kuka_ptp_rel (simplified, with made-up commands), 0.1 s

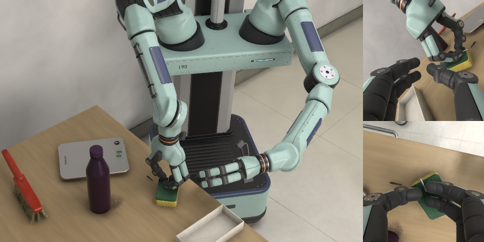R joints 16 53 13 78 -56 65 -41, 683 -330 36, -2 -2 -100, 78 63 -3, 4, tips 0 -14 158, 15 12 160, -15 12 160. L joints 17 106 72 53 -19 44 -69, 755 -231 101, 16 -99 -2, -73 -10 -67, 11, tips 0 18 177, 15 -16 178, -15 -16 178. Torso joints 500. Camera 1993 -596 1390, -75 18 -64, 20 98 4

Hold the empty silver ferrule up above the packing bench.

R: PTP_REL {A1 -0.09, A2 -0.01, A3 0.00, A4 0.02, A5 0.00, A6 0.03, A7 0.07}
R: GRIP(3.6)
L: GRIP(10.9)
